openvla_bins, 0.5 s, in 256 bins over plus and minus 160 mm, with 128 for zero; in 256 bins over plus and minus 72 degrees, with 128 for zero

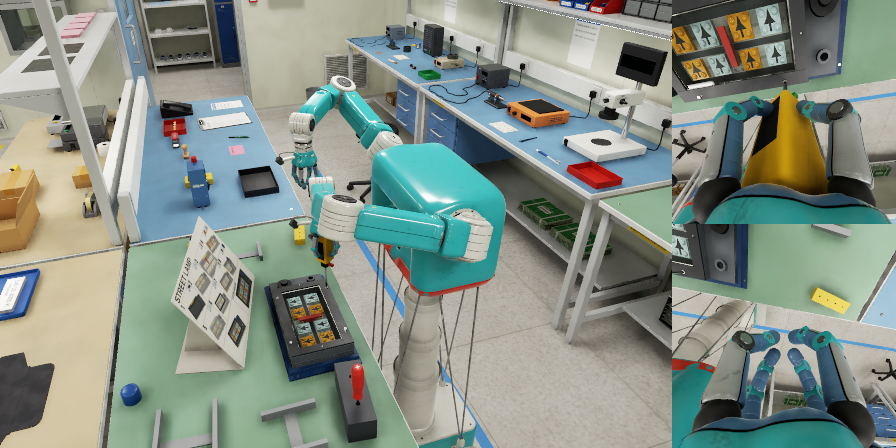R -102 -136 1665, 3 85 53, 30 -51 81, 17, tips 0 -15 123, 16 0 123, 0 15 123, -15 0 123. L -33 82 1490, 4 85 53, -78 -30 54, 35, tips 0 26 122, 24 0 122, 0 -22 122, -24 0 122. Base. Camera 1071, -3 -85 -53

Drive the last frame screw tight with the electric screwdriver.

128 128 128 128 128 128 34 128 128 128 128 128 128 128 128 128 128 128 128 127 120 123 128 128 128 41 128 128 128 128 128 129 128 129 127 128 128 128 128 128 128
